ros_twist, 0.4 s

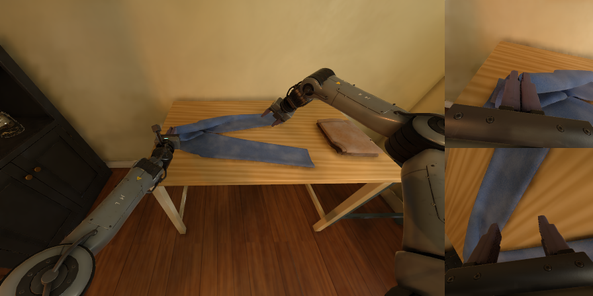R 642 -581 906, 56 0 -83, -75 -41 -51, 61. L 827 -140 895, 87 -48 -13, -49 -87 0, 6. Base. Head -32 45. Camera 229 -43 1333, 60 -37 -71, -53 -85 0

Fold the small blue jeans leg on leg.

right_twist: {linear: {x: 0.043, y: -0.108, z: -0.028}, angular: {x: -0.55, y: -0.12, z: 0.40}}
right_gripper: {position: 0.057}
left_twist: {linear: {x: 0.000, y: 0.000, z: 0.000}, angular: {x: 0.00, y: 0.00, z: 0.00}}
left_gripper: {position: 0.007}
cmd_vel: {linear: {x: 0.000, y: 0.000}, angular: {z: 0.000}}
head: {pan: 0.00, tilt: 0.00}
